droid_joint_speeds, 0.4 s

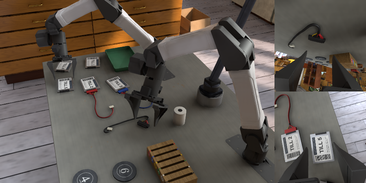R joints -27 45 71 71 58 73, 488 -375 864, 14 52 -84, 98 -21 4, 75. L joints 59 23 96 63 128 93, 309 28 867, 51 34 -79, -55 83 0, 75. Camera 660 650 1534, -36 -71 -61, -89 46 -1

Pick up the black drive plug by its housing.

[-0.01, 0.04, -0.02, 0.02, -0.01, -0.01, 0.00, 0.02, 0.01, 0.01, -0.02, 0.01, 0.00, 0.11]
